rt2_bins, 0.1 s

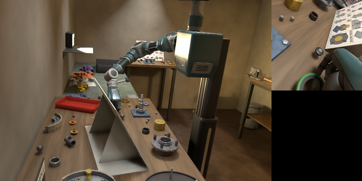R 402 -154 25, -3 0 -100, -13 99 0, 2, tips 18 34 106, 18 57 107, 6 44 64, -10 41 58, -22 41 52. Base. Camera 566 1112 555, -20 -93 -29, -98 18 8

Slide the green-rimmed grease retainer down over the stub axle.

0 115 131 133 126 137 123 255 128 128 128 128 128 128 128 128 128 128 128 128 128 128 128 128 128 128
